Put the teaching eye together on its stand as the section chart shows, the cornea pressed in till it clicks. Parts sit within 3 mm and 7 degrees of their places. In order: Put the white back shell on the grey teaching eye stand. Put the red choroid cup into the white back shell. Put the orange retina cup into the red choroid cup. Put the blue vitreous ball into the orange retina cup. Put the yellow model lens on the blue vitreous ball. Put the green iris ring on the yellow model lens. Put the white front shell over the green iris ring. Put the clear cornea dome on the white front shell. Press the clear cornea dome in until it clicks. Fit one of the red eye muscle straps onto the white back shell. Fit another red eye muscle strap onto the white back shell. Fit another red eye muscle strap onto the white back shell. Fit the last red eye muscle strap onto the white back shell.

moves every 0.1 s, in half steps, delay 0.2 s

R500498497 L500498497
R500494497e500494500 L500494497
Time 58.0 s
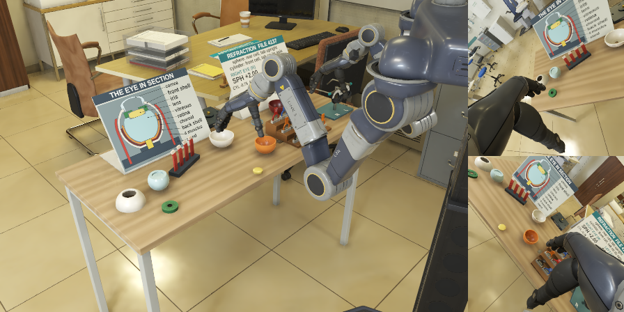C531 R577650599500600500410500544096t515488623i521606624m504606625r487607622l472604602e640658559 L501646526500600500590500456096t515512623i521394624m504394625r487393622l472396602e554653473

R500480497e500482500 L500480497e500482500
R503464498e500466503 L502464496e500466500
R502452496e502456509 L502452496e497458502
R502448496e503454515 L502448496e495454506
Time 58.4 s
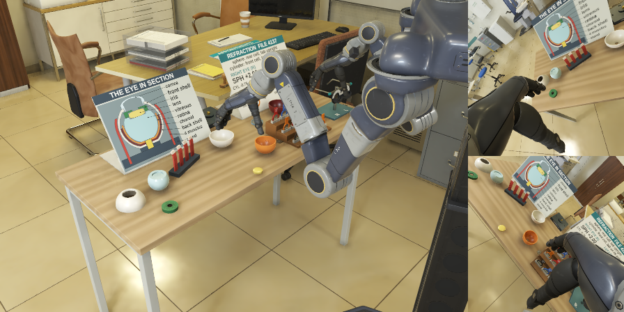C531 R577646599500600500410500544096t515488623i521606624m504606625r487607622l472604602e640653559 L501642526500600500590500456096t515512623i521394624m504394625r487393622l472396602e554649473

R500454497e502456509 L500454497e498458504
R500460497e499460498 L500462497e502460499
R500470497e495466484 L500472497e506464491
Re497482485 L500486497
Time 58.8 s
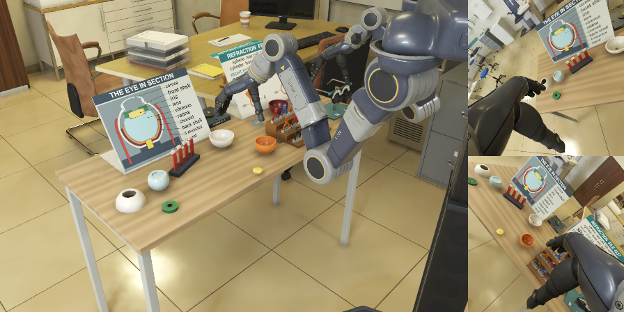C531 R577637599500600500410500544096t515488623i521606624m504606625r487607622l472604602e640646561 L501632526500600500590500456096t515512623i521394624m504394625r487393622l472396602e553642474

hold
hold
hold
hold
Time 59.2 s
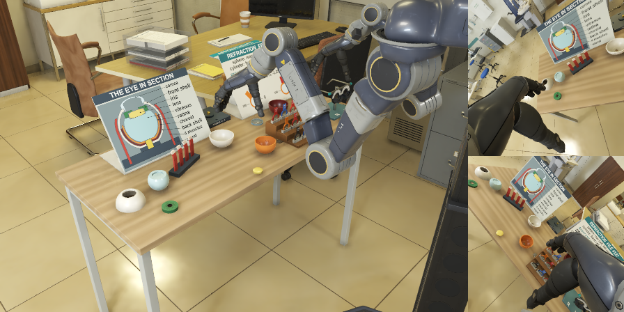C531 R577634598500600500410500544096t515488623i521606624m504606625r487607622l472604602e640642558 L501630526500600500590500456096t515512623i521394624m504394625r487393622l472396602e554637473

hold
L502498496 B503497498
B509491496
B517484493
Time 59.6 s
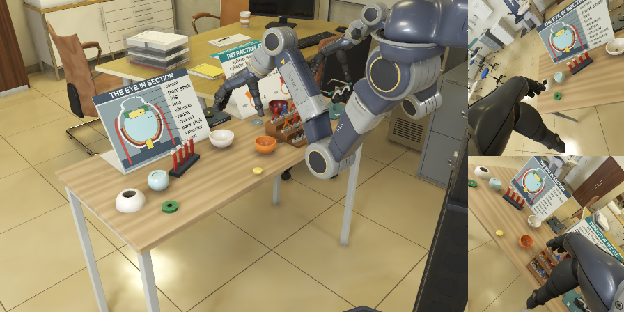C531 R577634599500600500410500544096t515488623i521606624m504606625r487607622l472604602e640642559 L501630526500600500590500456096t515512623i521394624m504394625r487393622l472396602e554637473

B523478490
B528473487
B533468484
B538463482
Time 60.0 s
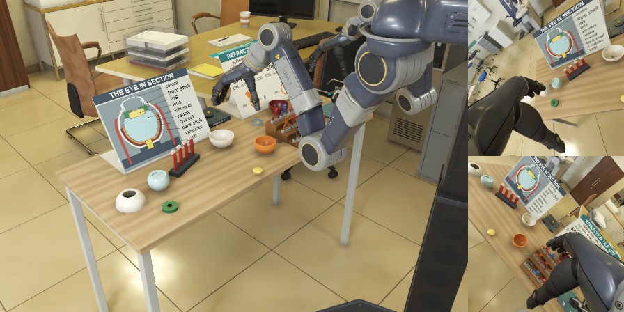C531 R576634612500600500412500547096t515488623i521606624m504606625r487607622l472604602e637642571 L498630542500600500588500453096t515512623i521394624m504394625r487393622l472396602e549637488

B542459481
B545456480
B547454478
B548453477
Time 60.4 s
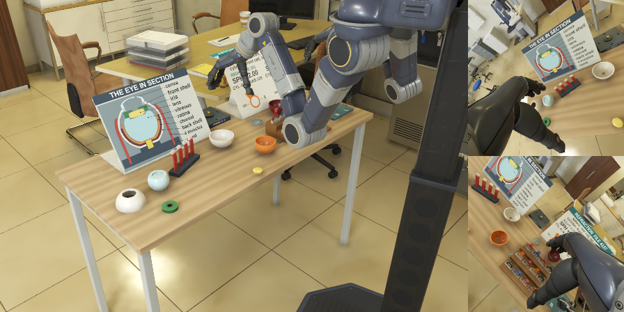C531 R575634639500600500414500552096t515488623i521606624m504606625r487607622l472604602e634642594 L493630573500600500586500448096t515512623i521394624m504394625r487393622l472396602e541637516

B548452477
B548453478
B547455479
B544457479
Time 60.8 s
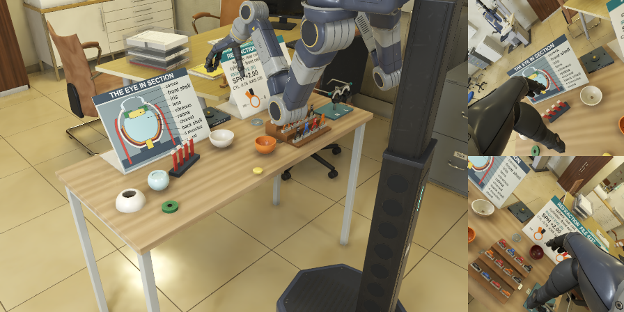C531 R577634670500600500418500558096t515488623i521606624m504606625r487607622l472604602e632642620 L491630610500600500582500442096t515512623i521394624m504394625r487393622l472396602e534637550

B541459481
B537464483
B533469485
B527474487
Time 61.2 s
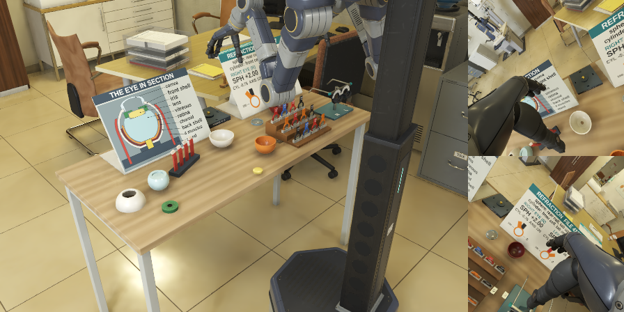C531 R580635697500600500422500562096t515488623i521606624m504606625r487607622l472604602e632642644 L490630642500600499578500438096t515512623i521394624m504394625r487393622l472396602e530637579

B521479490
B515485493
B509492496
hold
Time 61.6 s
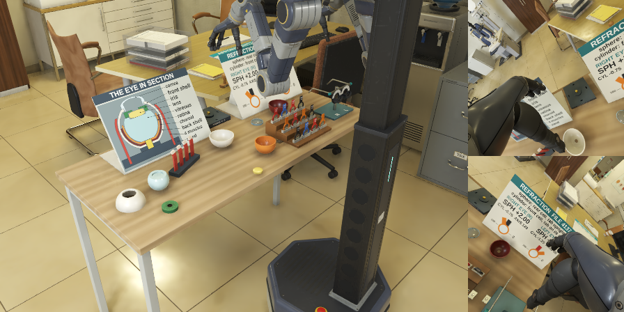C531 R582635710500600500424500565096t515488623i521606624m504606625r487607622l472604602e633642654 L491630658500600499576500435096t515512623i521394624m504394625r487393622l472396602e529637592

R500496493
hold
hold
hold
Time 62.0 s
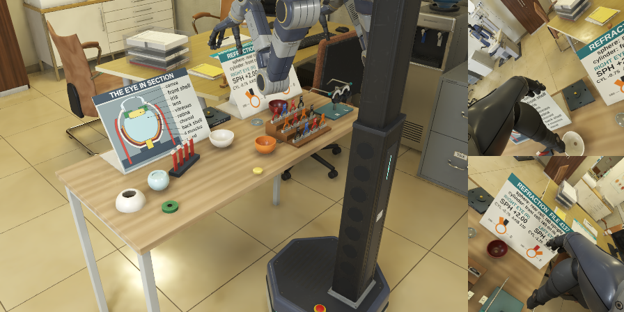C531 R582634710500600500424500565096t515488623i521606624m504606625r487607622l472604602e633642657 L491630659500600500576500435096t515512623i521394624m504394625r487393622l472396602e528637595

hold
Lt500502499i500497498m500499499
R501498494 Lt500509496i500489495m500493497r500497498l500499499
L500498493t500516491i500481488m500485491r500489494l499493495
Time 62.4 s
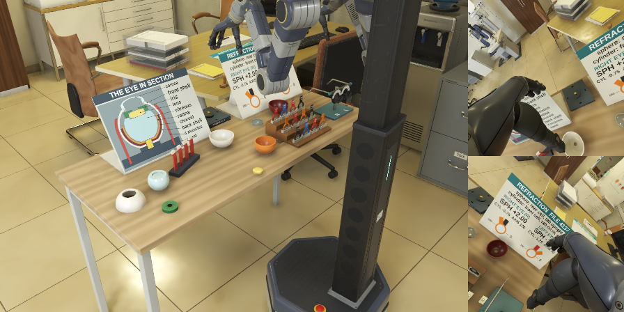C531 R582634712500600500424500565096t515488623i521606624m504606625r487607622l472604602e633641657 L491630660500600500576500435096t515513623i521394624m504394625r487393622l472396602e528637596

Lt499519487i500480486m500484489r500485491l499489492
Lt500515488i500490491m500485488r500485489l498482484
Lt499508492i500493492m500489491
Li500496496m500494495r500493494
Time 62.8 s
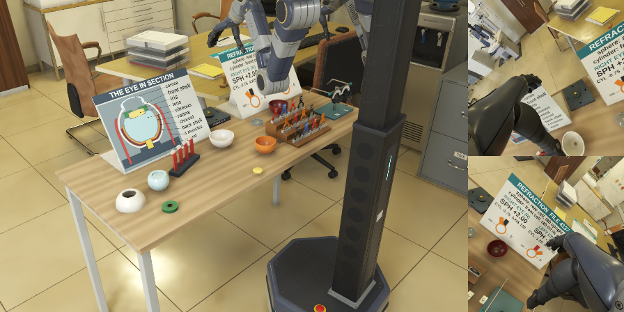C531 R582634711500600500424500565096t515488623i521606624m504606625r487607622l472604602e633642657 L491630660500600500576500435096t515533610i521375611m504376613r487378612l471385594e528637595

Lr500494495l499496496
L501500494t501498502i500501502m500503503r500502502l500501502
L498524487t501491508i500511509m500512510r500512509l501511510
L492556476t501488510i500513510m500512510
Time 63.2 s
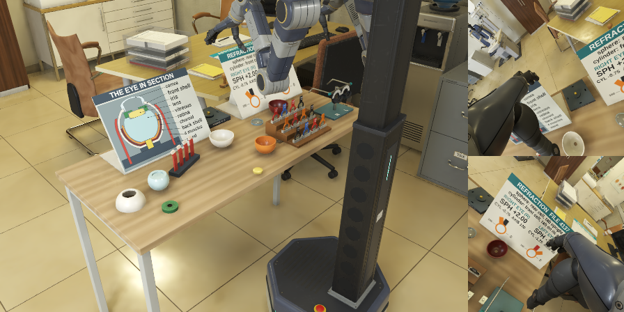C531 R582634711500600500424500565096t515488623i521606624m504606625r487607622l472604602e633642657 L491630660500600500576500435096t514536607i521371607m504370608r487371606l470379588e528637595

L491578467t500489508i500514510m500513509r500512508l501504504
L491588464t500493505i500505504m500506504r500504503l501503502
L488592464t500495502i500506503m500506503r500504503
L487592462t500496502
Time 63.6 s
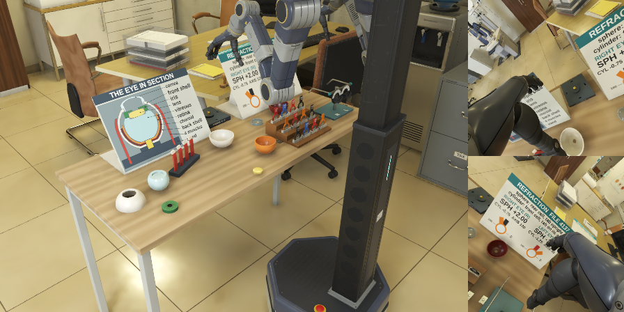C531 R582634711500600500424500565096t515488623i521606624m504606625r487607622l472604602e633642657 L489646654500600500576500435096t515522618i521386620m504385621r487386617l472389598e533643582

L488592464t500498501i500504502l499499499
L488592464t500492502i500509504m500505502
L488592464t500503498i500500501m500500501
L490592463t500501500i500497499m500499500
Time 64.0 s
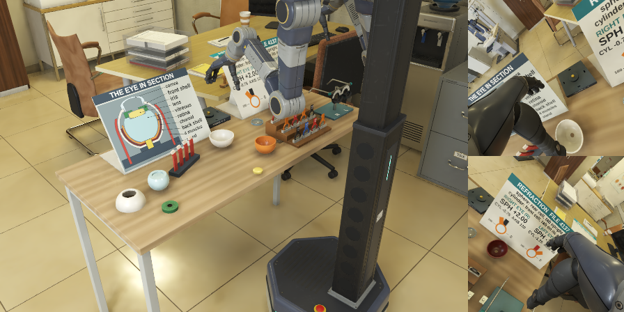C531 R582634711500600500424500565096t515488623i521606624m504606625r487607622l472604602e633642657 L486664647500600500576500435096t515518620i521390622m504389622r487388619l473394601e538646570

L488590464i500496498l500498498
L490590465
L493586470
L494578475501502502500l499498498
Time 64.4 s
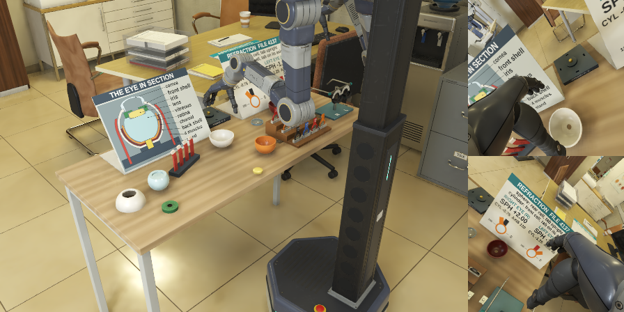C531 R582634711500600500424500565096t515488623i521606624m504606625r487607622l472604602e633642657 L484684640500600500576499435096t515518620i521390622m504389623r487388619l473395601e544647559

L494564482
L496552488500500500500
L498532494
L500510497l500498498
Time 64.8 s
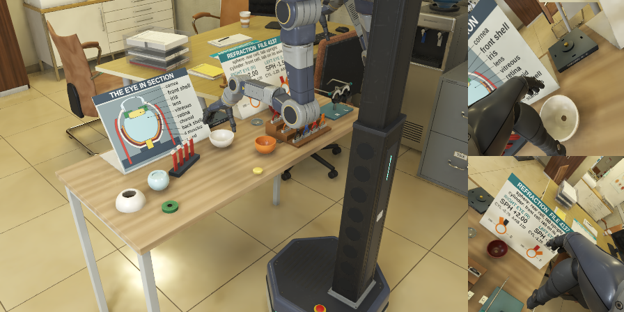C531 R582634711500600500424500565096t515488623i521606624m504606625r487607622l472604602e633642657 L482702635500600500575500434096t515517620i521389621m504389623r487388619l473396602e547646554

hold
Ll499497498
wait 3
L500498497
hold
hold
L500514497
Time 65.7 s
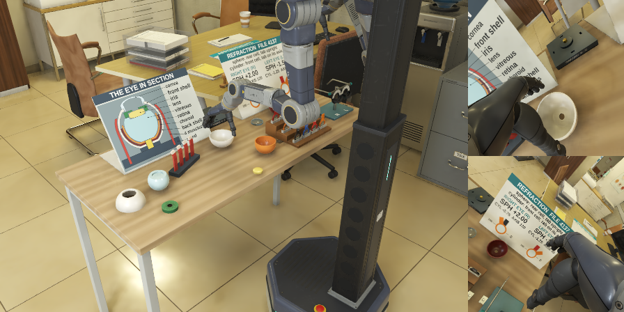C531 R582634711500600500424500565096t515488623i521606624m504606625r487607622l472604602e633642657 L482703635500600500575500434096t515517620i521389621m504389623r487388619l473396602e547646554

L502528499
L500530500
L500524500
L500512497
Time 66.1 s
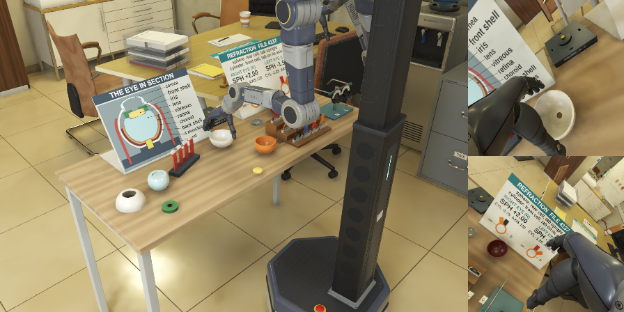C531 R582634711500600500424500565096t515488623i521606624m504606625r487607622l472604602e633642657 L482707635500600500575500434096t515517620i521389621m504389623r487388619l473396602e547646554

hold
hold
Lt500495503i500504503m500505503r500505503l499505503
hold
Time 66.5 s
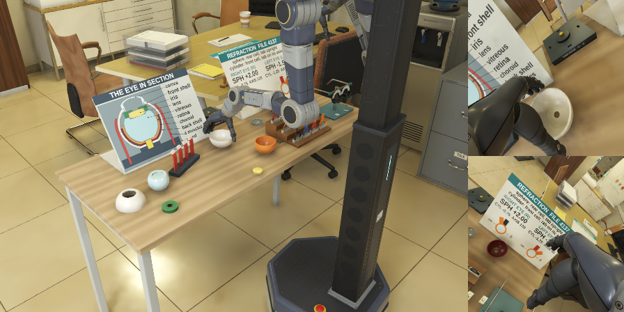C531 R582634711500600500424500565096t515488623i521606624m504606625r487607622l472604602e633642657 L482710635500600500575500434096t515517620i521389621m504389623r487388619l473396602e547646555

Lt500494503i500505503m500506502r500506502l500504502
Lt500495502i500505502m500506500r500506500l500504502
Li500505502r500505500
Lt500494501i500505501m500505500r500505500
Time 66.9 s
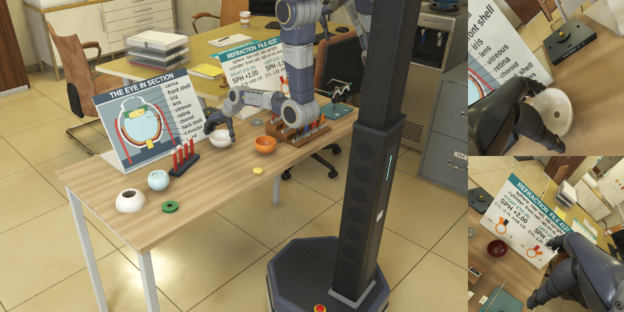C531 R582634711500600500424500565096t515488623i521606624m504606625r487607622l472604602e633642657 L482710635500600500575500434096t515512623i521394624m504395626r488394622l472402605e547646555

Lt500499500i500501500m500505500r500506500l500504502
Lt500498501i500501500m500501500l500501500
Lt500491502i500503501m500501500r500503500l500498499
Lt500484503i500506502m500502500
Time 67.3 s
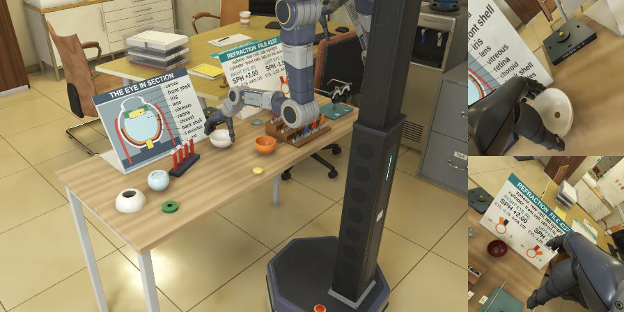C531 R582634711500600500424500565096t515488623i521606624m504606625r487607622l472604602e633642657 L482710635500600500575500434096t515510623i521397625m504400625r488402621l472406607e547646555

Lt500481503i500508502m500504500
Lt500484503i500510503m500505501r500503500
Lm500506501
hold
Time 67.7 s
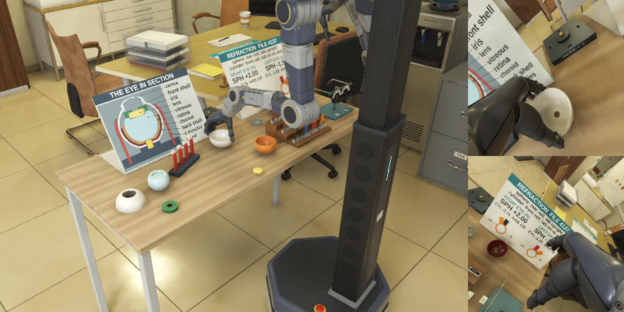C531 R582634711500600500424500565096t515488623i521606624m504606625r487607622l472604602e633642657 L482710635500600500575500434094t515507624i521397625m504398625r488403621l472403606e547646555

Li499510502r500502501
hold
hold
hold
L501482502
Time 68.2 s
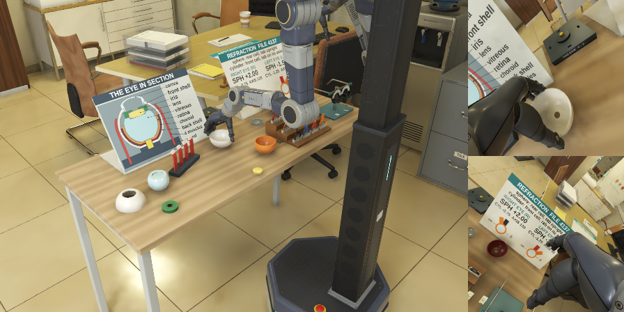C531 R582634711500600500424500565096t515488623i521606624m504606625r487607622l472604602e633642657 L482710635500600500575500434094t515508624i521398625m504399625r487404622l472403606e547646555

L502464509
L501456529500504500500
L504456549500508500500
L505462571500510500500
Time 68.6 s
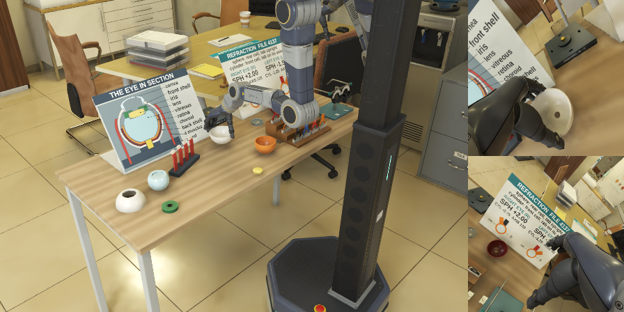C531 R582634711500600500424500565096t515488623i521606624m504606625r487607622l472604602e633642657 L482705637500600500575500434094t515508624i521398625m504399625r487404622l472403606e547646555

L504468586500510500500
L500474594502512499500
L493478595502512499500
L481482593501512502500
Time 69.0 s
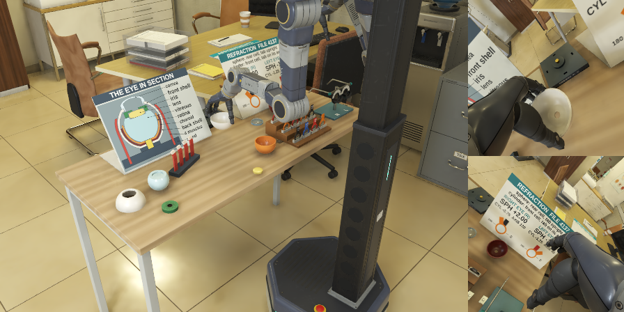C531 R582634711500600500424500565096t515488623i521606624m504606625r487607622l472604602e633642657 L483697654500600500570500429094t515508624i521398625m504399625r487404622l472403606e541647565

L469484590501512502500
L458484585500512500500
L450486581503512500500
L449496572503512500500
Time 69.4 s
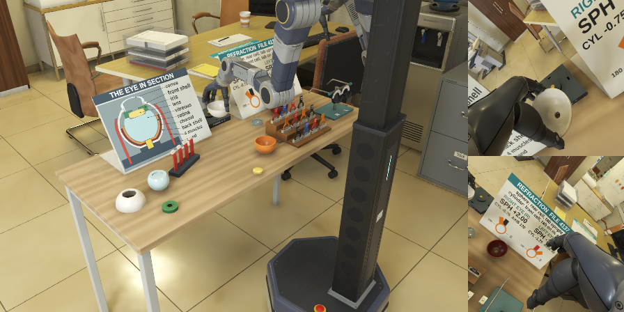C531 R582634711500600500424500565096t515488623i521606624m504606625r487607622l472604602e633642657 L478694675500600499563499422094t515508624i521398625m504399625r487404622l472403606e531643582

L454506559501510502500
L467518539
L481528521503502500500
L492520506
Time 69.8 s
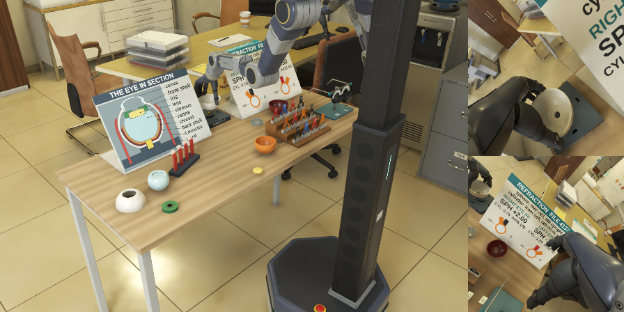C531 R582634711500600500424500565096t515488623i521606624m504606625r487607622l472604602e633642657 L467694690500600499556499417094t515508624i521398625m504399625r487404622l472403606e520632599

L499506498
hold
hold
hold
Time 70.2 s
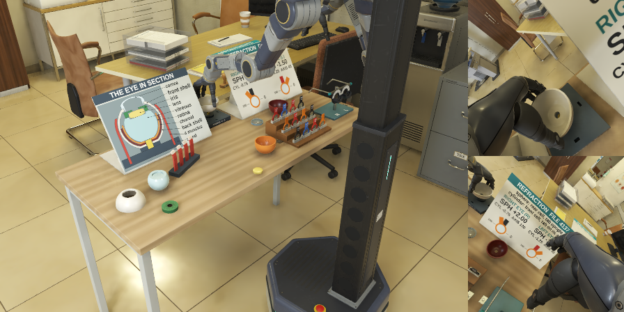C531 R582634711500600500424500565096t515488623i521606624m504606625r487607622l472604602e633642657 L466698693500600500556500417094t515508624i521398625m504399625r487404622l472403606e517628604

hold
L501498494t499484503i500508502m501504500
hold
hold
hold
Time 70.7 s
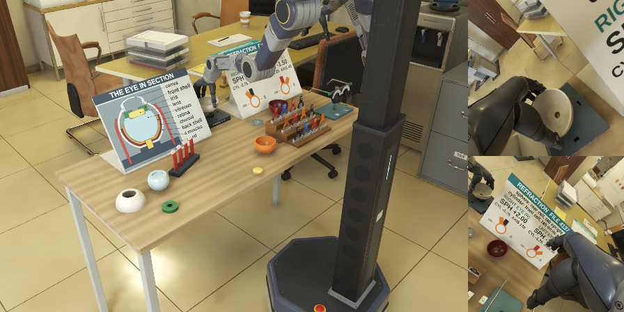C531 R582634711500600500424500565096t515488623i521606624m504606625r487607622l472604602e633642657 L466698692500600500556500417094t515508624i521398625m504399625r487404622l472403606e517628603

L500504497498500501500
L500508497
L500508497
L500508497
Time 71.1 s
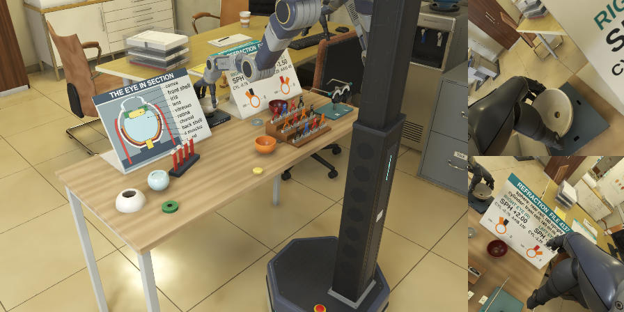C531 R582634711500600500424500565096t515488623i521606624m504606625r487607622l472604602e633642657 L466699692500600500556500417094t515508624i521398625m504399625r487404622l472403606e517628604

L500506497
L501506494
hold
L500500497
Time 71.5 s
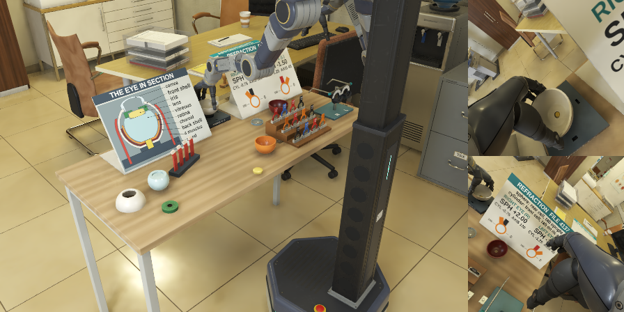C531 R582634711500600500424500565096t515488623i521606624m504606625r487607622l472604602e633642657 L466701692500600499556500417094t515508624i521398625m504399625r487404622l472403606e516627605

hold
hold
L500502497
L500506497
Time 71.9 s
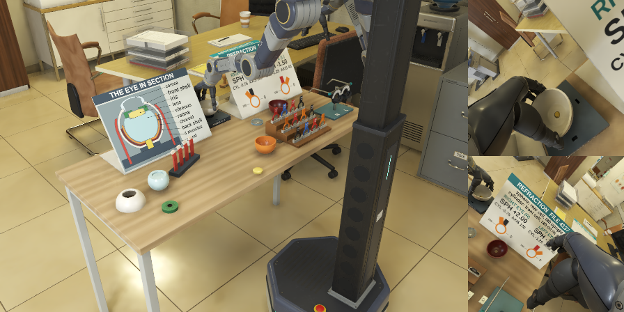C531 R582634711500600500424500565096t515488623i521606624m504606625r487607622l472604602e633642657 L466701692500600500556500417094t515508624i521398625m504399625r487404622l472403606e516627605

L500504497
hold
hold
Lt500489502i499507502m500504500r501501500
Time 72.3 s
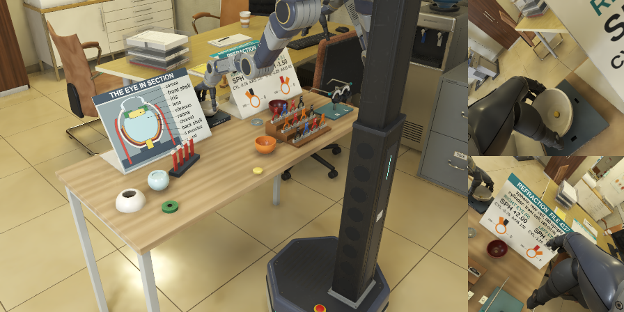C531 R582634711500600500424500565096t515488623i521606624m504606625r487607622l472604602e633642657 L466703692500600500556500417095t515508624i521397625m504399625r488403622l472403606e516626605

Lt500496501i500502501m500501500r500501500
Lt500501500i500499500m500499500r500499500
Lt500502499i500499499m500498500r500498500l500498499
Lt500502499i500498499m500496500r500496500l500497499
Lt500503499i500496499m500495500r500495500l500496498
Lt500504498i500493496m500494498r500490498l501496497
L501500494i500493496r500491498l500495497
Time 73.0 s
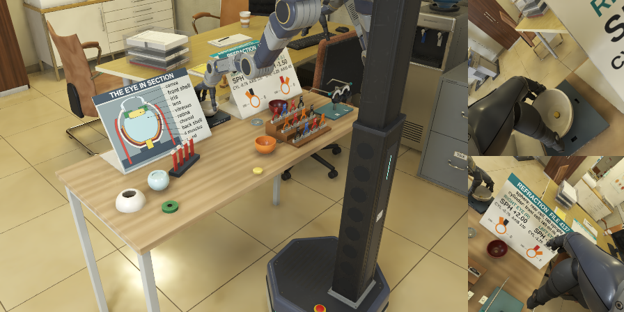C531 R582634711500600500424500565096t515488623i521606624m504606625r487607622l472604602e633642657 L466702692499600500556500417096t515511623i521397625m504396625r488401622l472401605e516626605

Li500497498m500498499l500495497
L500498497l499495497
Li500501501
Ll499496498
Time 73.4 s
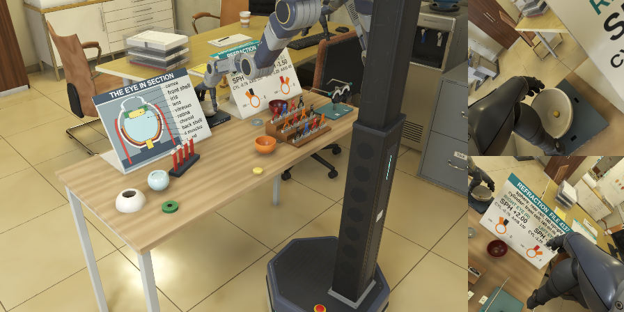C531 R582634711500600500424500565096t515488623i521606624m504606625r487607622l472604602e633642657 L466703692500600499556500417096t515515621i521390621m504391624r487391620l473398603e516627605

hold
Ll499496497
L500494497
L502478496l500499499
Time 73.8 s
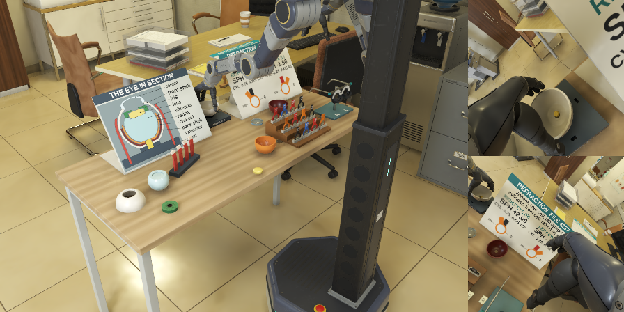C531 R582634711500600500424500565096t515488623i521606624m504606625r487607622l472604602e633642657 L466703692500600500556500417096t515515621i521391622m504390624r487390620l472394601e516626605

L508462494
L528456487500504500500
L553460478500510500500
L576470469500516500500
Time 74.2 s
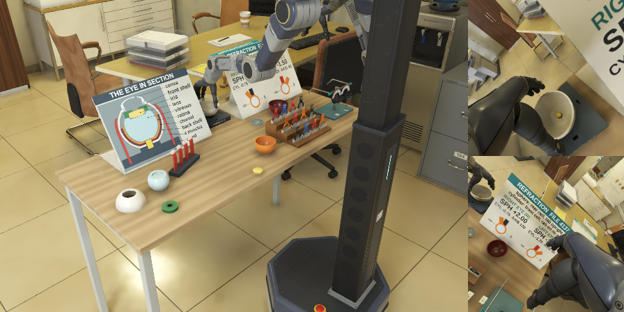C531 R582634711500600500424500565096t515488623i521606624m504606625r487607622l472604602e633642657 L467697692499600500556500417096t515515621i521391622m504390624r487390620l472393600e517629603

L593482464499518498500
L600492464499518498500
L602496467500518500500
L605500477499518498500
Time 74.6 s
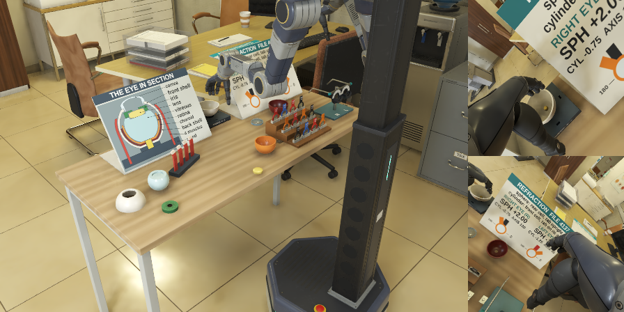C531 R582634711500600500424500565096t515488623i521606624m504606625r487607622l472604602e633642657 L487691684499600500545500410096t515515621i521391622m504390624r487390620l472393600e529640589

L606504492499518498500
L603506509499518498500
L601508523499518498500
L596508539502518499500
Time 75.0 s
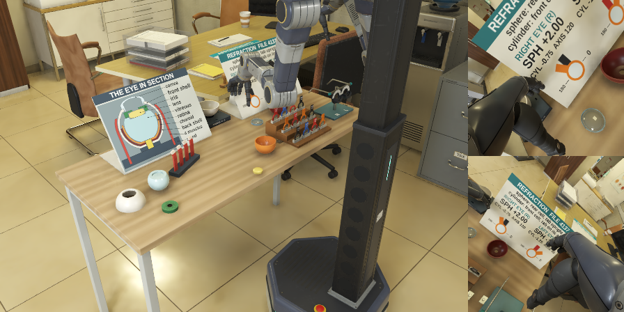C531 R582634711500600500424500565096t515488623i521606624m504606625r487607622l472604602e633642657 L510692683499600500532500405096t515515621i521391622m504390624r487390620l472393600e535643582

L589508551502518499500
L584510557500518500500
L579512561502518499500
L571516557502518499500
